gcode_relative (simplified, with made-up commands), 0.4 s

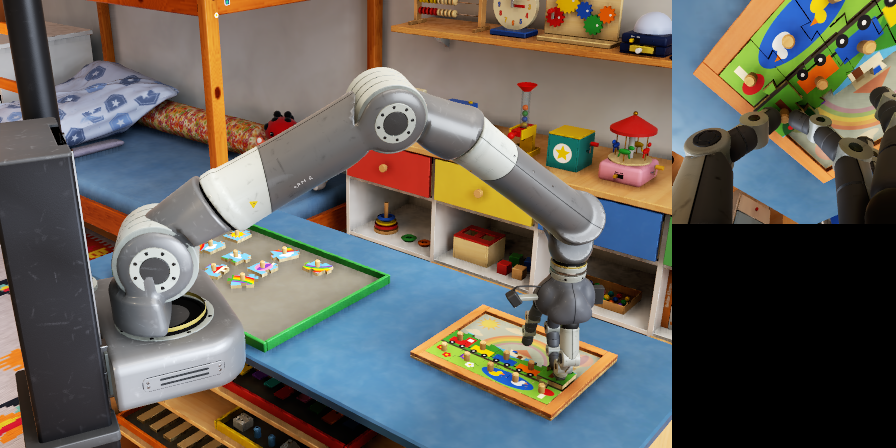R 717 -106 48, 0 0 -100, 37 93 0, 6, tips 0 -15 175, 30 95 176, 0 14 177, -30 95 176. Base. Camera -130 -1078 845, 37 84 -39, 91 -40 -2

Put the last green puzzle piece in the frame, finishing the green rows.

G91 G1 X-0.5 Y-0.3 Z-9.4 A-0.2 B0.1 C-0.2 S0.0
